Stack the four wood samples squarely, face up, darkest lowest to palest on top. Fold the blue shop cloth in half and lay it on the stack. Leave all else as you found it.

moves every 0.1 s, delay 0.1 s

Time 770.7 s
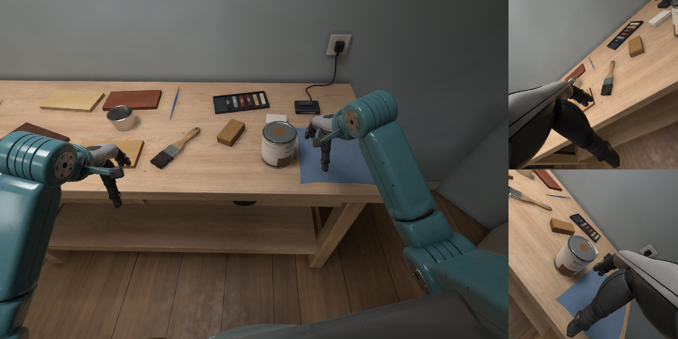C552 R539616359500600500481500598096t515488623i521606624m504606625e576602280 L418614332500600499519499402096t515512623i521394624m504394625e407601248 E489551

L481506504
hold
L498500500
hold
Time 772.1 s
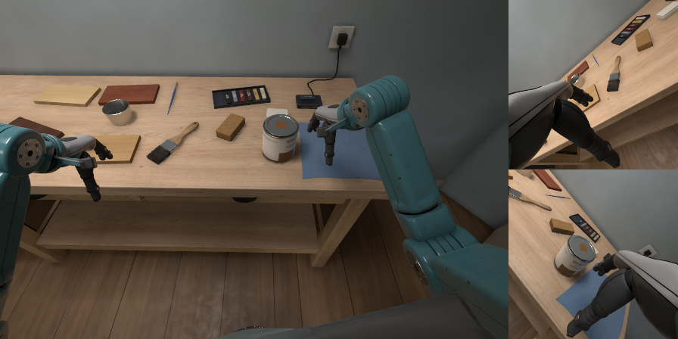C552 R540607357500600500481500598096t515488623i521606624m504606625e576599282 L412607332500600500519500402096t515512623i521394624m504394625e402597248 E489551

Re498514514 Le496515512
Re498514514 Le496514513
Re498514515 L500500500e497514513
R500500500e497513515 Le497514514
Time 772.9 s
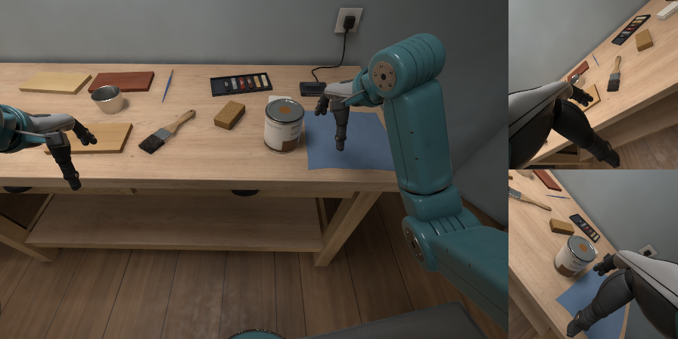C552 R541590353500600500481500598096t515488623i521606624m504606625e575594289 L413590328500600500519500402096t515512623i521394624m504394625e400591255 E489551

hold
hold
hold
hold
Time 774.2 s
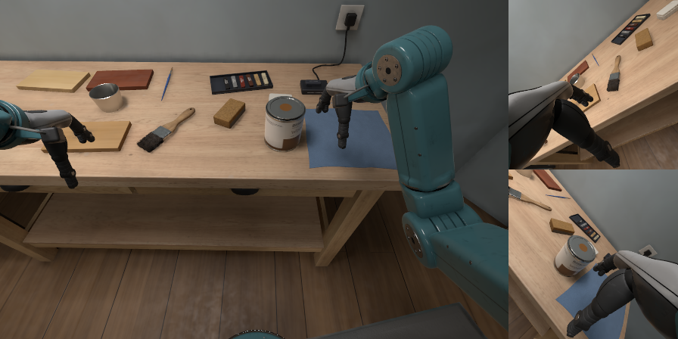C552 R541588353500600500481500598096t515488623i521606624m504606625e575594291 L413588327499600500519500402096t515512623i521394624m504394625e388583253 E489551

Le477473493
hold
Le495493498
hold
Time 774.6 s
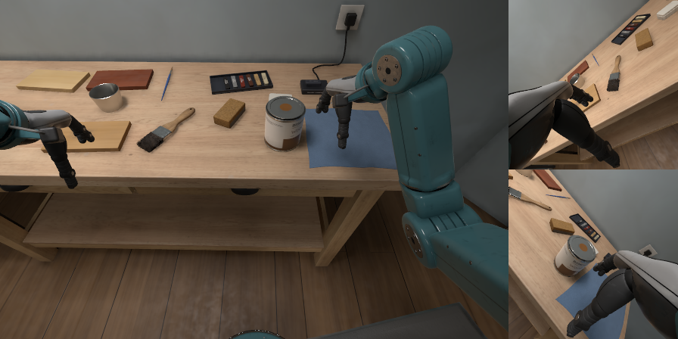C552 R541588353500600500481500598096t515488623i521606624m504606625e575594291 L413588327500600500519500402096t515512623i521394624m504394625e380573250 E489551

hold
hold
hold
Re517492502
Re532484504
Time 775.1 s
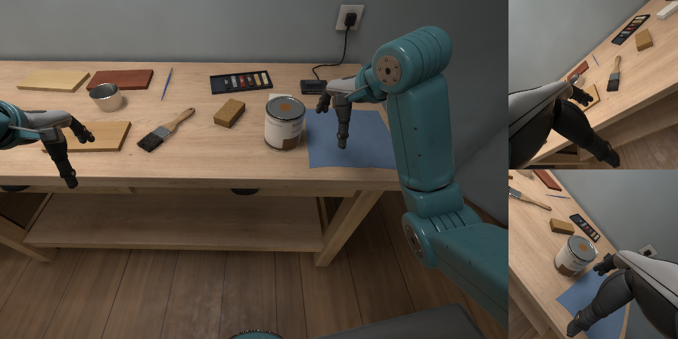C552 R541588353500600500481500598096t515488623i521606624m504606625e575594291 L413588327500600500519500402096t515512623i521394624m504394625e379572250 E489551

Re537478504
Re535476504
Re533473503
Re530471503
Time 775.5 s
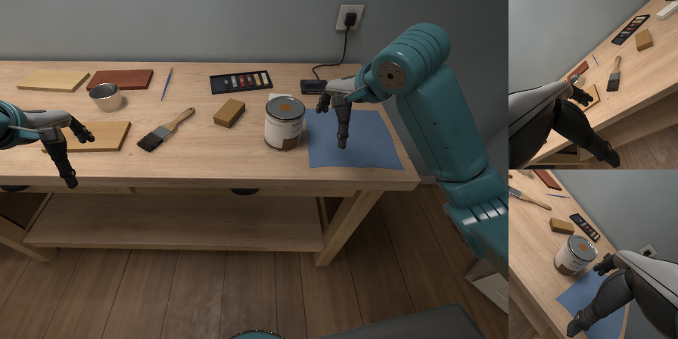C552 R541588353500600500481500598096t515488623i521606624m504606625e589585292 L413588327500600500519500402096t515512623i521394624m504394625e379572250 E489551

Re527470503
Re523471502
hold
Re505493500
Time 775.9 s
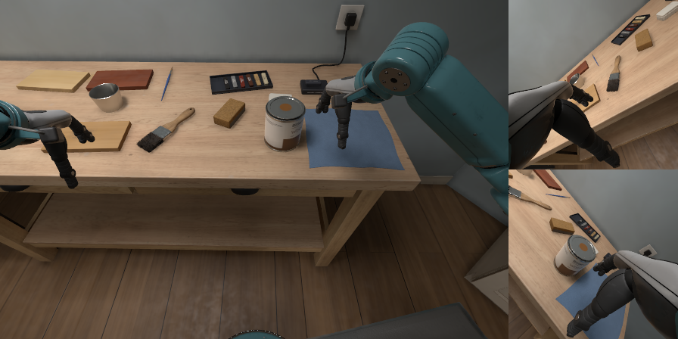C552 R541589353500600500481500598096t515488623i521606624m504606625e601573294 L413588327500600500519500402096t515512623i521394624m504394625e379572250 E489551

hold
hold
hold
E512496
E539488
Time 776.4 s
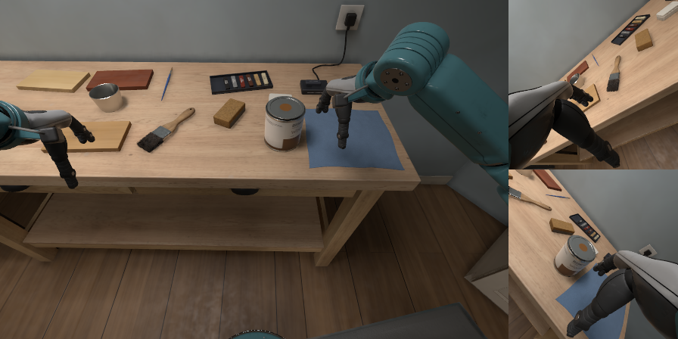C552 R541588353500600500481500598096t515488623i521606624m504606625e602571294 L413588327500600500519500402096t515512623i521394624m504394625e379572250 E489551

E572479
E597472
E604470
E590473
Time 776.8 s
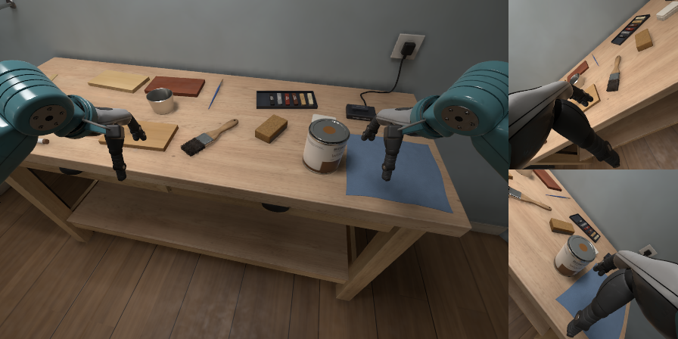C548 R570590337500600500505500600096t515488623i521606624m504606625e614573265 L440590345500600500494500400096t515512623i521394624m504394625e388574278 E503547

E559482
hold
hold
hold
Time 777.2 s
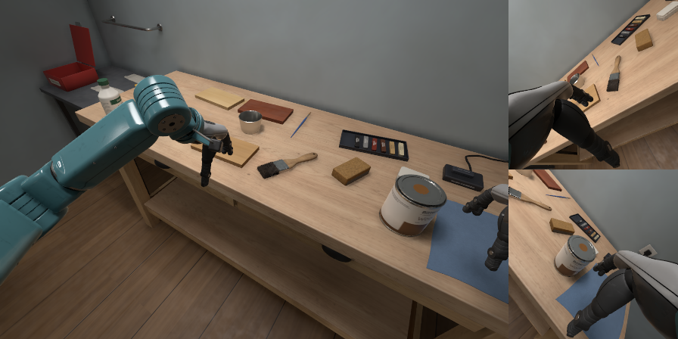C543 R599592309500600500536500593096t515488623i521606624m504606625e620575226 L478592356500600500464500407096t515512623i521394624m504394625e408575309 E521542

hold
hold
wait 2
B503504496
B508511488
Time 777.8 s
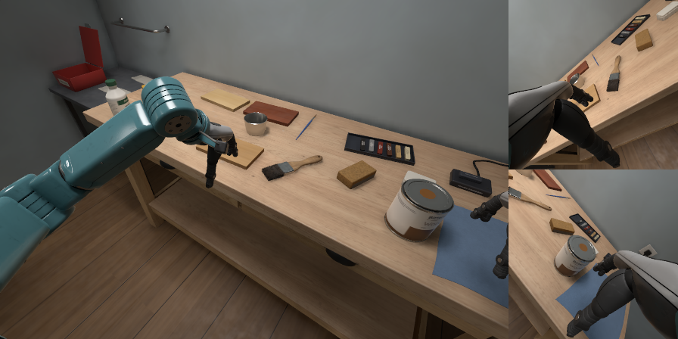C542 R600592308500600500537500593096t515488623i521606624m504606625e620575225 L480592356500600500463500407096t515512623i521394624m504394625e409576310 E522541

B514519479
B519527471
B525535464
B530541457
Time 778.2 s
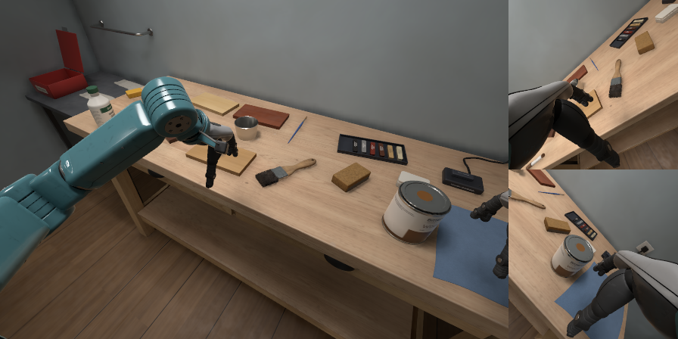C542 R600592308500600500537500593096t515488623i521606624m504606625e621575225 L479592356500600500463500407096t515512623i521394624m504394625e409576307 E522541

B534545452
B537549448
B539551444
B540552442
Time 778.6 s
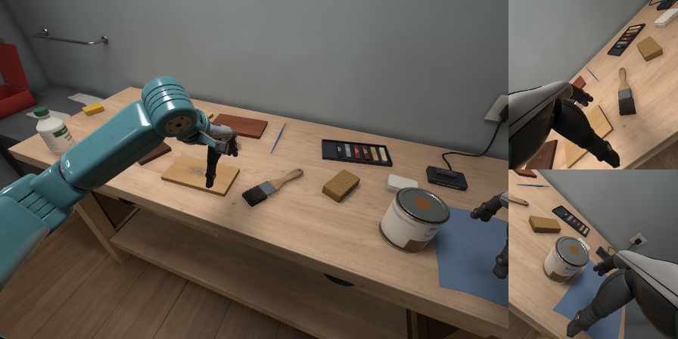C542 R600592308500600500537500593096t515488623i521606624m504606625e621575225 L480592356500600500463500407096t515512623i521394624m504394625e409576305 E522541

B540553443
B539552445
B537549447
B534545451
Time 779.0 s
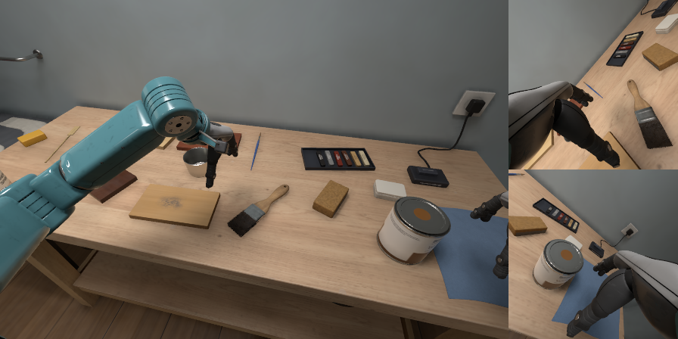C543 R600592308500600500537500593096t515488623i521606624m504606625e622575224 L480592356500600500463500407096t515512623i521394624m504394625e409576305 E522541

B530540456
B526534462
B520528470
B514521478
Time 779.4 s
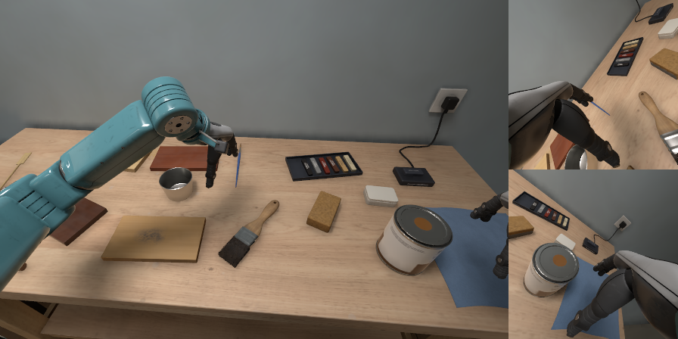C543 R600592308500600500537500593096t515488623i521606624m504606625e621575224 L480592356500600500463500407096t515512623i521394624m504394625e409576307 E522541

B509512487
B504504495
hold
hold
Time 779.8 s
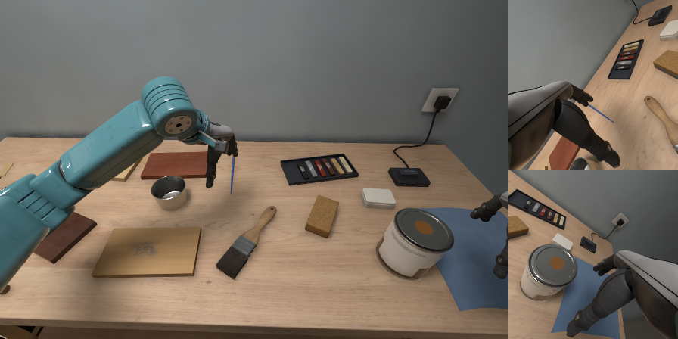C543 R600592308500600500537500593096t515488623i521606624m504606625e619575225 L480592356500600500463500407096t515512623i521394624m504394625e409576310 E522541

hold
hold
hold
hold
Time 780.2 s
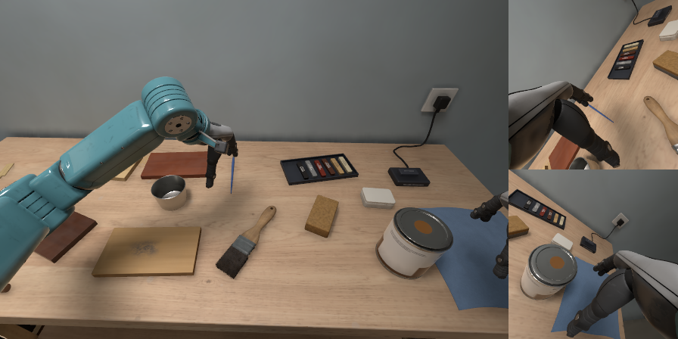C543 R600592308500600500537500593096t515488623i521606624m504606625e620575225 L480592356500600500463500407096t515512623i521394624m504394625e409576310 E522541

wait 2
Lt500501500i500498500
Lt500507497i500491496m500495498
Lt499515492i500483490m500488493
Lt500520487i500479485m500480486
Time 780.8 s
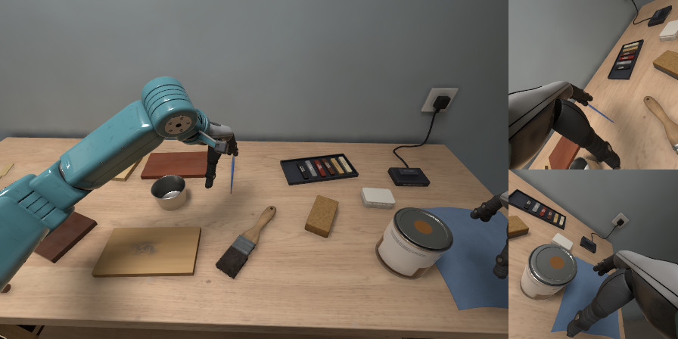C542 R600592308500600500537500593096t515488623i521606624m504606625e620575225 L480592356500600500463500407096t515516621i521390623m504391624e409576310 E522541

Lt501517487m500485489
Lt504511490i500490490m500490491
Lt502505495i500495495m500494495
Lt498501498
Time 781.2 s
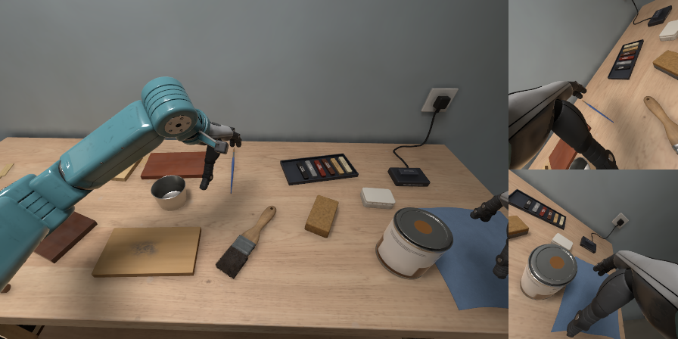C542 R600592308500600500537500593096t515488623i521606624m504606625e620575225 L480592356500600500463500407096t517536607i521371608m504373611e409576310 E522541

Lt498500500i500502501m500499500
L495502506500499500500t498499501i500503502
L486505515500496501500t500495504i500506504m500503502
L476508525500494501500t500498501i500502501m500501500
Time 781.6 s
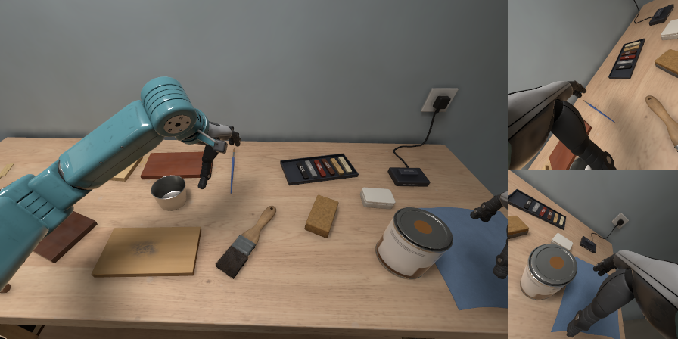C542 R600592308500600500537500593096t515488623i521606624m504606625e619575225 L478593358500600500464500407096t515536607i521372609m504371610e409575310 E522541

L469511532500492501500t500494504i500505503m500503502
L466512536501491502500t500501500i500498499m500500501
L465512537501491502500t500501500i500498499
L464512537501491502500
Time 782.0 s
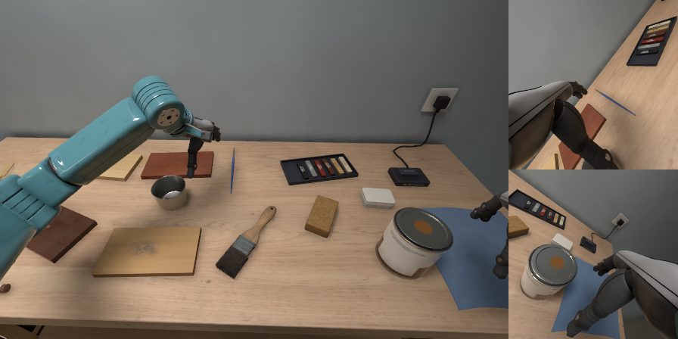C542 R600592308500600500537500593096t515488623i521606624m504606625e620575225 L465597372497600500475499403096t515532610i521375611m504373611e405574308 E522541

L464513538501490502500
L464512538501490502500
L465512538501491502500
L465513537501491502500
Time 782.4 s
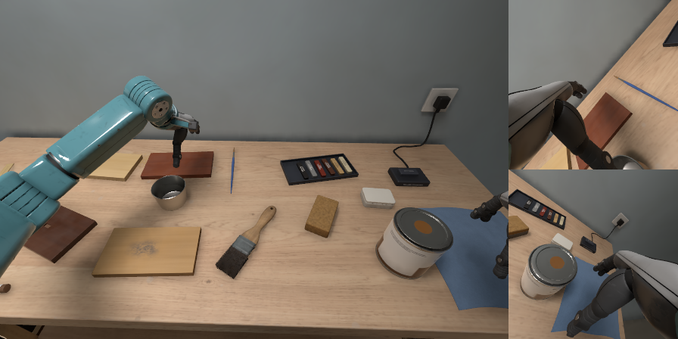C543 R600592308500600500537500593096t515488623i521606624m504606625e620575225 L449602388495600499489499401096t515533609i521373610m504372611e405573309 E522541

L466514537501491502500
L470519533501492502500
L477527526502493501500
L486530516502496501500
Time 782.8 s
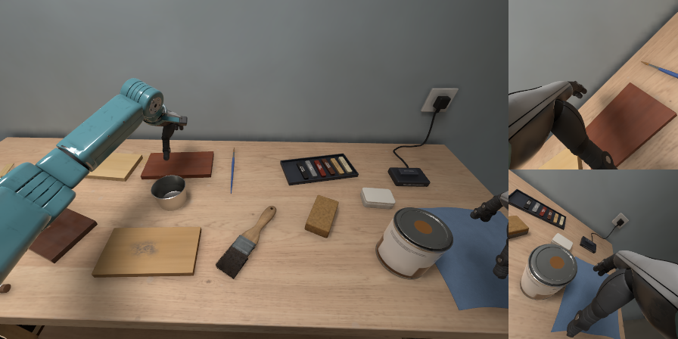C543 R600592308500600500537500593096t515488623i521606624m504606625e620575225 L435610403493600499501499400096t515534609i521373610m504372611e410572312 E522541

L494527507
L499518501
L501508500
L501502500
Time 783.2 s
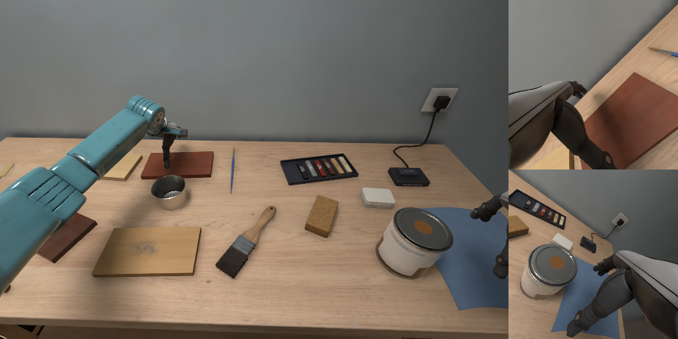C543 R600592308500600500537500593096t515488623i521606624m504606625e620575225 L433620405492600500504500400096t515534609i521373610m504372611e413574313 E522541

hold
Lm500502501
L503504497500499500500t500498502
L508511493t500494504i500504502m500503501
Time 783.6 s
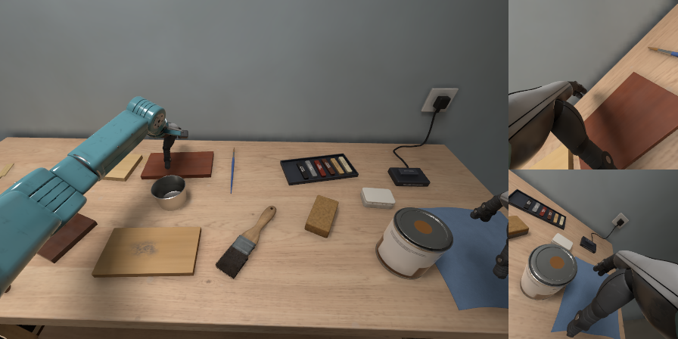C543 R600592308500600500537500593096t515488623i521606624m504606625e620575225 L433620405492600500504500400096t515533609i521373610m504373612e413575312 E522541

L509516492t500497503i500503503m500502502
L506518493t500496502i500503502m500502501
L503517496t500489506i500507504m500505502
L502516499t500500499i500501501m500501501
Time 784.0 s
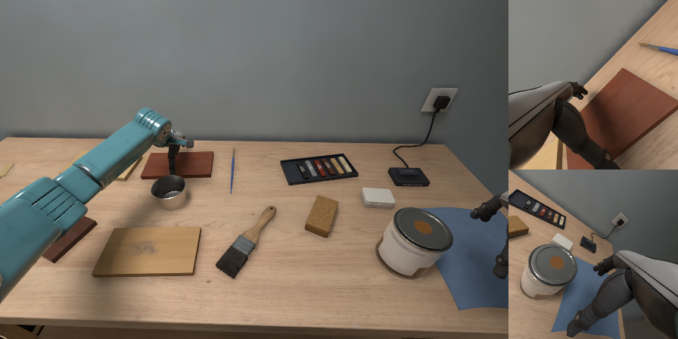C542 R600592308500600500537500593096t515488623i521606624m504606625e620575225 L436627402492600500505500400096t515529613i521377612m504376613e413578311 E522541

L501514500t500496502i500504502m500502501
L500513500t500506497i500497499m500498500
L499509500t500501500i500501500m500501500
Lt500497502i500504502m500502501
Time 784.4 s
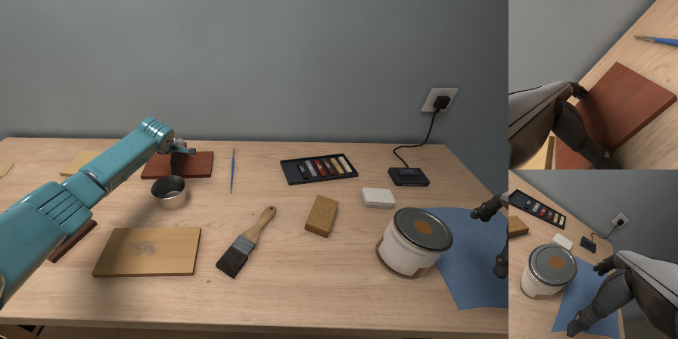C543 R600592308500600500537500593096t515488623i521606624m504606625e620575225 L436632402492600500505500400096t515526614i521378613m504377614e415580310 E522541

Lt500503498i500498499m500499499
Lt500504497
Lt500505497i500496498
Lt500502499i500499499m500499500
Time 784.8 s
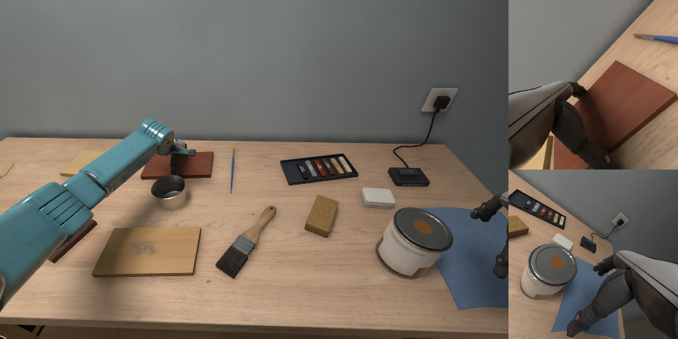C543 R600592308500600500537500593096t515488623i521606624m504606625e620575225 L436633402492600500505500400096t515530612i521377613m504377614e415580310 E522541

L500499500i500501501m500499500
Lt500495503i500507505m500505504
L500499500t500490506i500512508m500511508
Lt500488507i500510507m500512508
Li500498498m500513508
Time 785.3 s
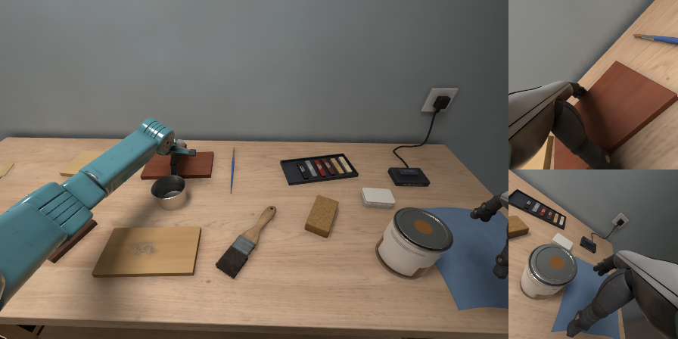C542 R600592308500600500537500593096t515488623i521606624m504606625e620575225 L436632402492600500505501400096t515527615i521381616m504380617e415580310 E522541

Lt500501501m500514506
Lt500508495m500516505
Lt500506496i500501501m500505501
Lt500491502i500509504m501508501
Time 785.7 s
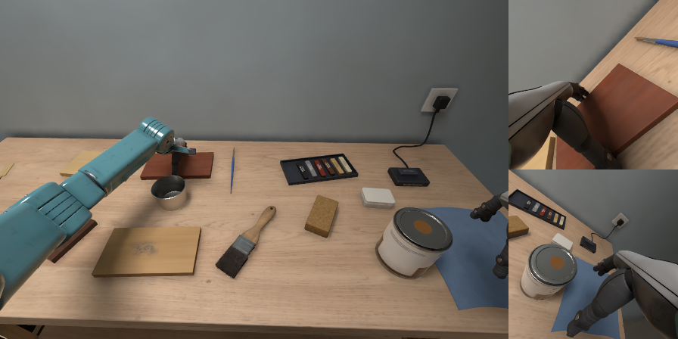C542 R600592308500600500537500593096t515488623i521606624m504606625e619575225 L436631403492600502504502400096t515524617i521380615m504385623e414580310 E522541

Lt501477508i499516507m501512502
Lt501471509i499518506m501516503
hold
Lt501476506i500516505m500516503
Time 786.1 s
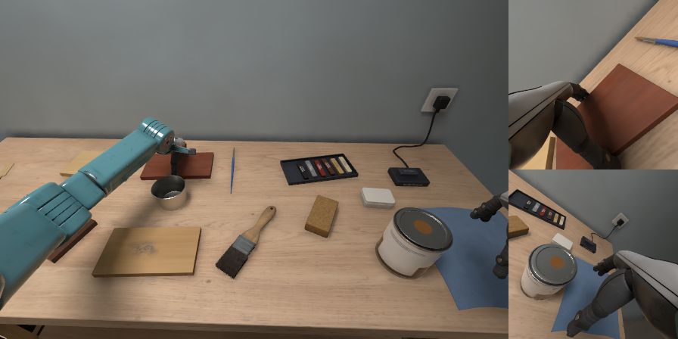C542 R600592308500600500537500593096t515488623i521606624m504606625e619575225 L436631403492600502504502400096t515518619i521387618m504386622e414580310 E522541

Li500517505m500517503
hold
Lt501476505
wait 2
L500497498e498495502
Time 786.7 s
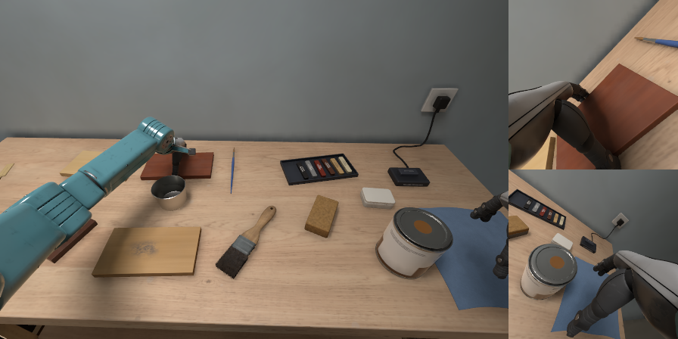C542 R600592308500600500537500593096t515488623i521606624m504606625e619575225 L436631403492600502504502400096t515517620i521387619m504387622e414580310 E522541

L500484498e494491503
L501467498
L505453496499501500500
L512450490499504500500
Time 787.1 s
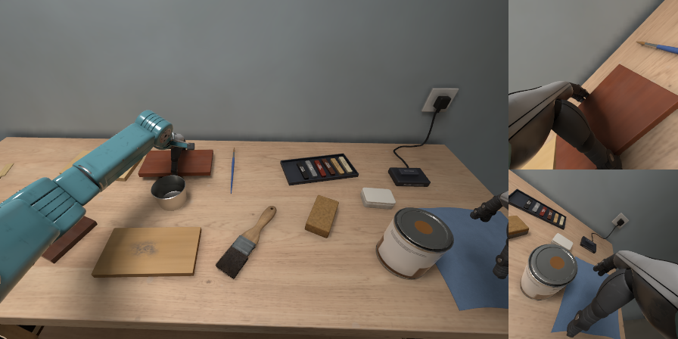C543 R600592308500600500537500593096t515488623i521606624m504606625e620575225 L436625402492600500504500400096t517517620i521388619m504388623e412577310 E522541

L521455482500508500500
L530464475500511500500t498477505
L535473470499512500500
L538478468499513500500
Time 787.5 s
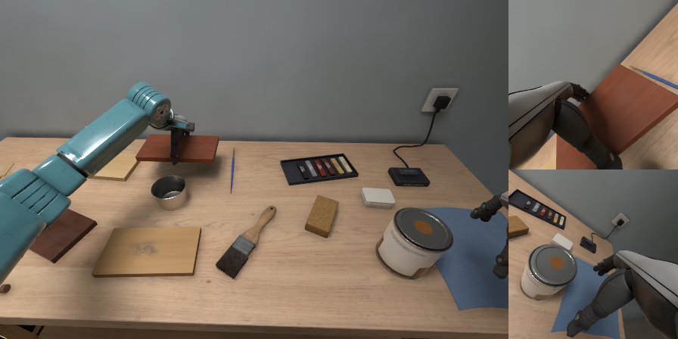C543 R600592308500600500537500593096t515488623i521606624m504606625e620575225 L444607395492600501494500400096t517517620i521387619m504388623e408573310 E522541

L538479467500514500500
L538480467500513500500
L536481468499513499500t497476505
L531484474499511499500e504497504
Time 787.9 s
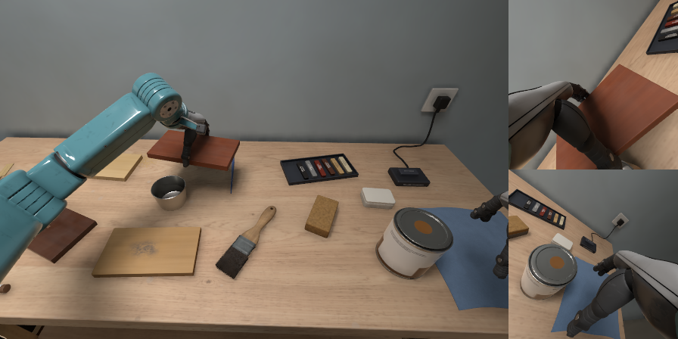C543 R600592308500600500537500593096t515488623i521606624m504606625e620575225 L460598381492600503476500403096t517518620i521388619m504388623e407573310 E522541

L524487480500508500500
L515492488500505500500
hold
hold
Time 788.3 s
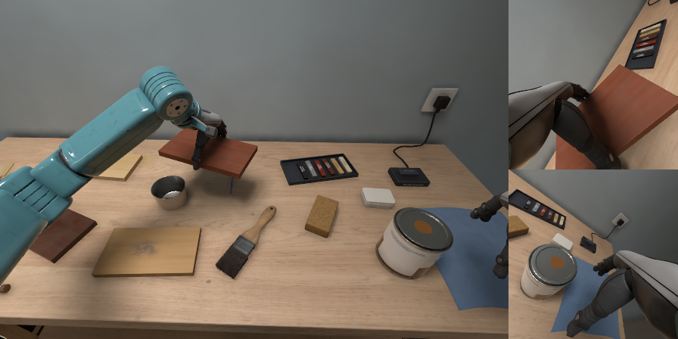C543 R600592308500600500537500593096t515488623i521606624m504606625e619575225 L470593372492600503464500407096t516518620i521388619m504388623e409573311 E522541

L500499500
hold
B497503505
Lt498477505m501516503 B491511518
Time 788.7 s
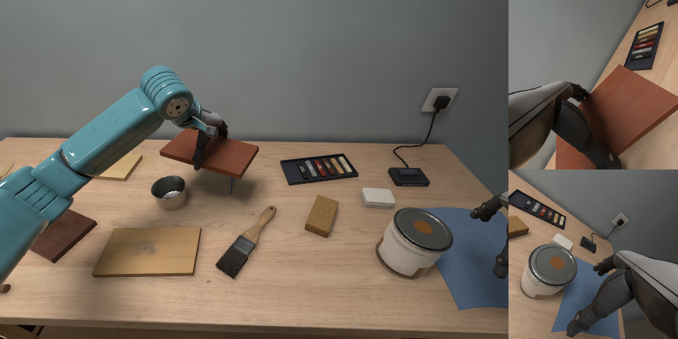C543 R600592308500600500537500593096t515488623i521606624m504606625e619575225 L471593372492600503463500407096t515518620i521388619m504388623e409573311 E522541

B482521534
B474529549
B468535560
B465538565
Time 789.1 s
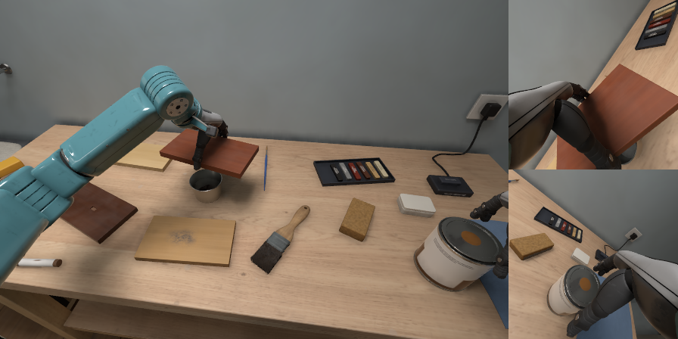C543 R600592308500600500537500593096t515488623i521606624m504606625e622575222 L471593372492600503463500407096t515518620i522388619m504388623e414573314 E522541

B466538564
B469535559
B474529550
B481521536
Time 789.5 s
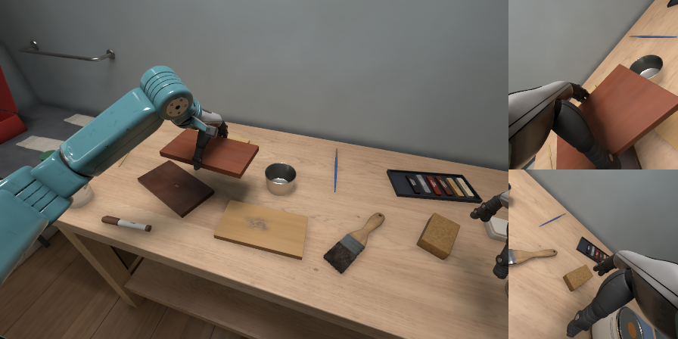C543 R601592308500600500537500593096t515488623i521606624m504606625e623575223 L471593372493600503463500407096t515518620i522388619m504388623e414573313 E522541

B490511519
hold
hold
hold
